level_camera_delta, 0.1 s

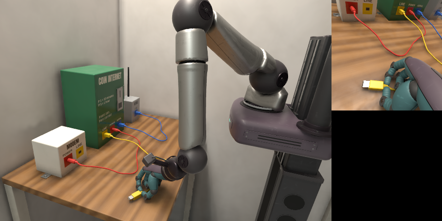R -45 469 503, -34 93 -16, -43 0 90, 0, tips 18 37 105, 22 53 107, 6 43 67, -9 40 59, -21 40 54. Camera 464, 2 34 94, 100 -6 0

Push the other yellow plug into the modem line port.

R500501500500500500501t501511494i499489493m500500498r500501498l500501498
